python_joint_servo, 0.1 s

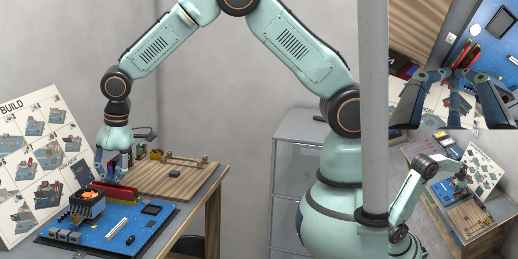R joints -14 32 93 -5 42 -69, 530 128 75, 9 -1 -100, 6 100 0, 7, tips 0 -12 144, 7 8 145, -8 8 145. Torso joints 283. Base. Camera 3 1193 605, 27 -91 -32, -96 -28 0
arm.servo_j([-0.245, 0.567, 1.628, -0.090, 0.737, -1.209])
arm.gripper.move(0.007)
arm.move_thumb(0.000, -0.012, 0.144)
arm.move_index(0.007, 0.008, 0.145)
arm.move_middle(-0.008, 0.008, 0.145)
torso.move(0.283)
base.move(0.000, 0.000, 0.000)

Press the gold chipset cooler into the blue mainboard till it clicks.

arm.servo_j([-0.245, 0.567, 1.630, -0.090, 0.736, -1.208])
arm.gripper.move(0.014)
arm.move_thumb(0.000, -0.015, 0.146)
arm.move_index(0.013, 0.008, 0.146)
arm.move_middle(-0.013, 0.008, 0.146)
